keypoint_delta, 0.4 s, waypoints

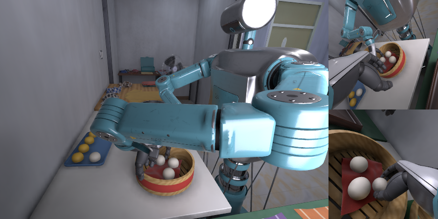R -4 457 581, -3 100 -2, -86 -4 -51, 41, tips 15 18 124, 21 75 126, 4 74 125. L -43 326 369, 0 100 0, -34 0 -94, 40, tips 15 -20 124, 21 -75 125, 4 -75 125. Base. Camera 1274, 1 36 93, 100 -3 0

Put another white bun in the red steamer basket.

R500500500507500505492499496t500494500i500506500m500506500 L500500500499500496502500504t500500500i500500500m500500500 B500500500
